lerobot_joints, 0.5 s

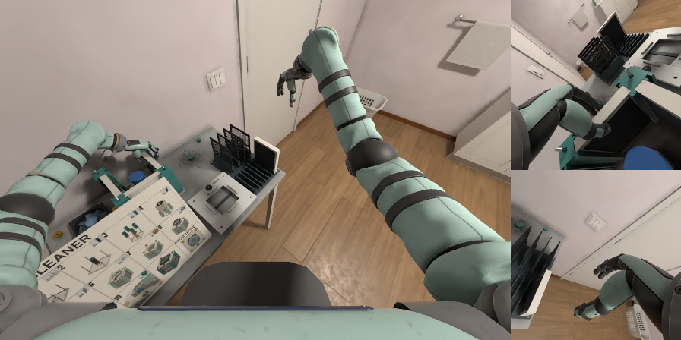R joints 67 15 -10 63 62 -104 33, 645 -103 375, 0 -1 -100, 92 40 0, 64, tips 13 1 104, 18 77 106, 4 78 105. L joints 40 54 -29 51 117 -76 -39, 544 423 167, -2 -3 -100, -69 72 -1, 27, tips 13 -20 105, 18 -60 106, 4 -59 105. Torso joints 386. Base. Head 0 52. Camera 78 2 706, 61 0 -79, 0 -100 0
{"right_j1.pos": 67.4, "right_j2.pos": 15.0, "right_j3.pos": -10.2, "right_j4.pos": 62.7, "right_j5.pos": 62.1, "right_j6.pos": -103.6, "right_j7.pos": 33.3, "right_grip.pos": 79, "right_thumb_x.pos": 12.6, "right_thumb_y.pos": 1.0, "right_thumb_z.pos": 104.4, "right_index_x.pos": 17.6, "right_index_y.pos": 77.3, "right_index_z.pos": 105.7, "right_middle_x.pos": 3.5, "right_middle_y.pos": 77.6, "right_middle_z.pos": 105.3, "left_j1.pos": 40.2, "left_j2.pos": 53.6, "left_j3.pos": -28.8, "left_j4.pos": 51.2, "left_j5.pos": 117.4, "left_j6.pos": -75.7, "left_j7.pos": -39.5, "left_grip.pos": 33, "left_thumb_x.pos": 13.4, "left_thumb_y.pos": -19.8, "left_thumb_z.pos": 104.6, "left_index_x.pos": 17.7, "left_index_y.pos": -59.8, "left_index_z.pos": 106.1, "left_middle_x.pos": 3.6, "left_middle_y.pos": -59.1, "left_middle_z.pos": 105.3, "t1.pos": 386.0, "forward.pos": 0.0, "left.pos": 0.0, "turn_left.pos": 0.0, "pan.pos": 0.0, "tilt.pos": 51.5}

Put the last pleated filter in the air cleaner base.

{"right_j1.pos": 67.4, "right_j2.pos": 15.0, "right_j3.pos": -10.2, "right_j4.pos": 62.6, "right_j5.pos": 62.0, "right_j6.pos": -103.5, "right_j7.pos": 33.2, "right_grip.pos": 80, "right_thumb_x.pos": 12.7, "right_thumb_y.pos": 0.6, "right_thumb_z.pos": 104.8, "right_index_x.pos": 17.6, "right_index_y.pos": 77.5, "right_index_z.pos": 105.7, "right_middle_x.pos": 3.5, "right_middle_y.pos": 77.8, "right_middle_z.pos": 105.5, "left_j1.pos": 41.2, "left_j2.pos": 58.6, "left_j3.pos": -28.3, "left_j4.pos": 58.5, "left_j5.pos": 119.3, "left_j6.pos": -79.4, "left_j7.pos": -31.5, "left_grip.pos": 39, "left_thumb_x.pos": 12.9, "left_thumb_y.pos": -16.9, "left_thumb_z.pos": 104.6, "left_index_x.pos": 17.7, "left_index_y.pos": -61.9, "left_index_z.pos": 105.6, "left_middle_x.pos": 3.7, "left_middle_y.pos": -61.6, "left_middle_z.pos": 105.3, "t1.pos": 386.0, "forward.pos": 0.1, "left.pos": -0.1, "turn_left.pos": 0.0, "pan.pos": -0.1, "tilt.pos": 51.4}
